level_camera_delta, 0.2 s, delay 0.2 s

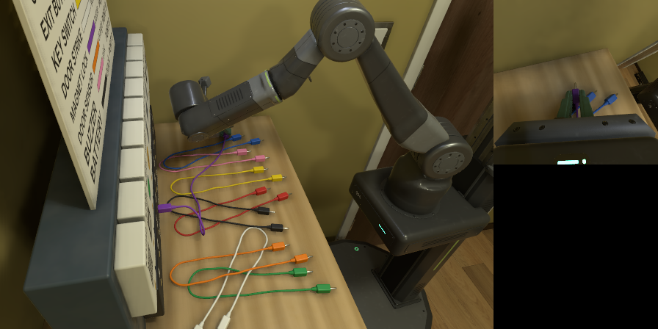R -23 620 801, 37 77 51, 92 -36 -13, 13. Camera 643, 5 68 73, 100 -7 0

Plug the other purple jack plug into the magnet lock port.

R499488498499497501487
